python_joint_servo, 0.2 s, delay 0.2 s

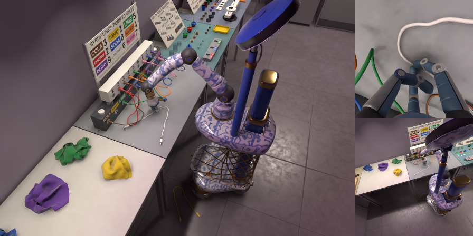R joints -5 39 22 97 -29 61 -31, 499 111 863, -8 -25 -96, 31 91 -26, 14, tips 0 28 101, 8 3 144, -8 3 144. Torso joints 497. Base. Camera -143 1226 2169, 27 -62 -74, -92 -39 -1
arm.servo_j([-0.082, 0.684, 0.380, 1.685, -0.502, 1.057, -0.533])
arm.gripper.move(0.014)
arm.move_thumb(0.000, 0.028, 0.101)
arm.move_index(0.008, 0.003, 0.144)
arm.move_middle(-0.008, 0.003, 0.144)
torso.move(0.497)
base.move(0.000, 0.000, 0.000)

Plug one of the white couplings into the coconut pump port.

arm.servo_j([-0.062, 0.630, 0.393, 1.736, -0.499, 1.055, -0.566])
arm.gripper.move(0.000)
arm.move_thumb(0.000, 0.028, 0.103)
arm.move_index(0.001, 0.002, 0.141)
arm.move_middle(0.000, 0.001, 0.141)
